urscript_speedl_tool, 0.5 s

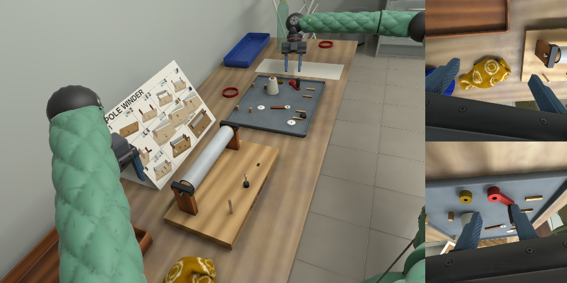R 287 659 1273, -14 82 -56, 97 0 -25, 47. L -265 453 417, 0 100 0, 69 0 73, 110. Base. Camera 732, -9 63 77, 99 13 0

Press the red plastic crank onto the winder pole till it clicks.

speedl(in_tool([0.005, 0.000, 0.010, 0.00, -0.01, 0.01]), a=5) # right
rq_move(146) # right
speedl(in_tool([0.000, -0.001, 0.000, 0.00, 0.00, 0.00]), a=5) # left
rq_move(0) # left
set_base([0.000, 0.000, 0.000])
